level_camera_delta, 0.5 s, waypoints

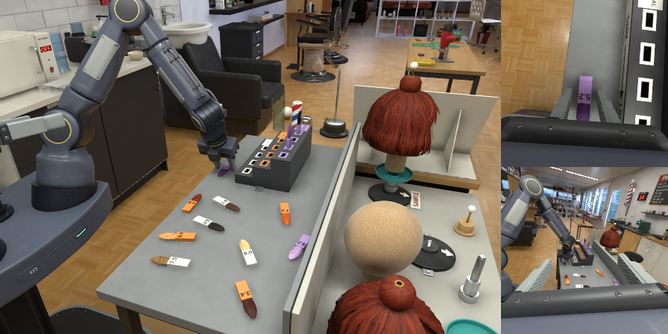R -326 201 525, 62 7 78, 77 -24 -59, 110. L -89 542 1016, 14 90 42, 95 1 -33, 41. Base. Camera 559, -1 48 88, 100 2 0

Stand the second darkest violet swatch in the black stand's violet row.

R500500500500500500500 L501495500498499499460 B500500500
